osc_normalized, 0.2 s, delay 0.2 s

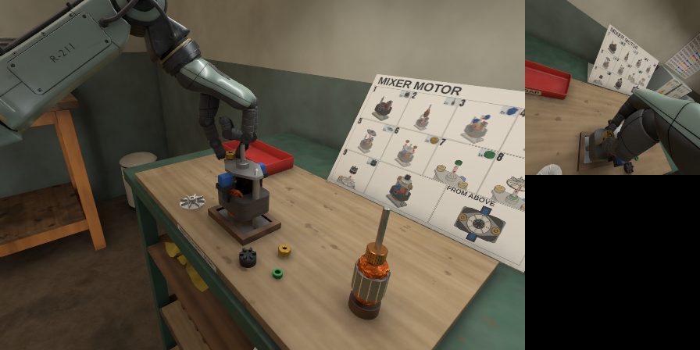R 619 156 156, 0 0 -100, 98 -18 0, 5, tips 20 39 149, 21 73 150, 8 53 87, -13 48 78. Camera 524 -346 350, 27 86 -43, 96 -29 2

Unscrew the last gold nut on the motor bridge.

[0.007, 0.002, 0.002, 0.003, 0.000, 0.442, 1.00, 0.000, 0.000, 0.000, 0.000, 0.000, 0.000, 0.000, 0.000, -0.015, 0.000, 0.000, -0.008]
